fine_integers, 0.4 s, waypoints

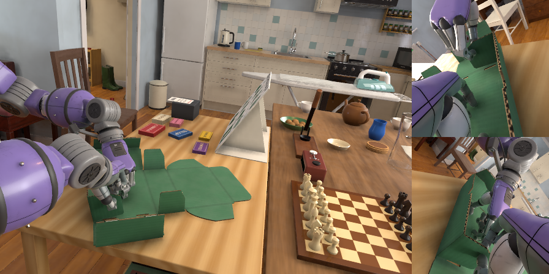R 500 -110 826, 32 9 -94, 19 97 16, 0, tips 16 38 105, 19 53 107, 7 45 63, -10 43 55. L 506 2 779, 2 0 -100, -36 93 -1, 29, tips 16 -17 107, 16 -77 107, 6 -44 74, -10 -40 66. Base. Camera 472 -700 1230, 33 87 -36, 94 -32 11
49971,-10952,82629,3053,28058,1863,0,1630,3834,10499,1907,5346,10719,664,4512,6322,-986,4336,5547,50644,229,77910,-5726,30696,-81,2874,1603,-1663,10658,1598,-7712,10750,634,-4362,7445,-1005,-4049,6625,0,0,0

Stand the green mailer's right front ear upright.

51159,-10896,81505,3123,28058,2065,0,1625,3717,10494,1894,5452,10731,665,4477,6345,-984,4355,5546,50399,263,76711,-5611,30821,29,2969,1503,-1661,10758,1500,-7900,10947,636,-4366,7394,-1003,-4049,6633,-2,6,2
